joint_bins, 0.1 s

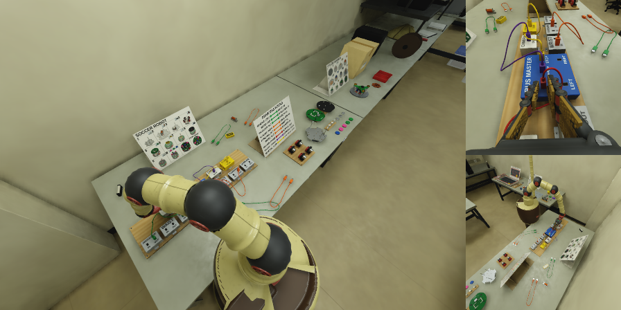R joints -23 46 52 61 -53 64 -22, 542 4 75, -4 -80 -60, -100 3 2, 19. Torso joints 359. Base. Camera 34 143 1083, 44 -42 -79, -69 -72 1

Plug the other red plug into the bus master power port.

128 128 128 128 128 128 128 43 128 128 128 128
